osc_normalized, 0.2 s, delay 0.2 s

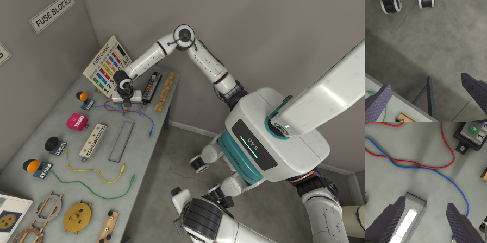R 458 -479 87, -1 0 -100, -92 39 1, 75. L 486 77 264, 0 0 -100, 0 100 0, 128. Base. Camera 557 29 881, -35 -37 -86, -85 51 13

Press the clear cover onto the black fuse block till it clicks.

[0.209, 0.200, -0.011, 0.011, -0.003, -0.181, -0.18, 0.000, 0.000, 0.000, 0.000, 0.000, 0.000, -1.00, 0.000, 0.000, 0.000]
